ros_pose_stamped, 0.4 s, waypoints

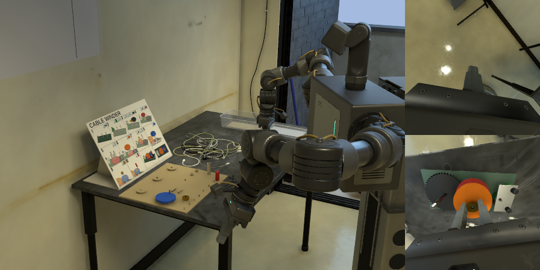R 141 -707 98, 0 0 -100, 49 87 0, 25. L 507 291 203, 42 0 -91, 0 -100 0, 0. Base. Camera 699 1454 925, -11 -93 -34, -99 12 0
right_pose: {position: {x: 0.1406, y: -0.7069, z: 0.0981}, orientation: {x: -0.251, y: -0.968, z: 0.002, w: 0.001}}
right_gripper: {position: 0.0251}
left_pose: {position: {x: 0.5068, y: 0.2909, z: 0.2026}, orientation: {x: -0.977, y: 0.000, z: -0.215, w: 0.002}}
left_gripper: {position: 0.0000}
base: {forward: 0.0000, left: 0.0000, turn_left: 0.000}

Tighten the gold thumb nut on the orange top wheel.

right_pose: {position: {x: 0.1417, y: -0.7080, z: 0.0968}, orientation: {x: -0.650, y: -0.760, z: 0.001, w: 0.002}}
right_gripper: {position: 0.0000}
left_pose: {position: {x: 0.5072, y: 0.2907, z: 0.2021}, orientation: {x: -0.977, y: 0.000, z: -0.215, w: 0.002}}
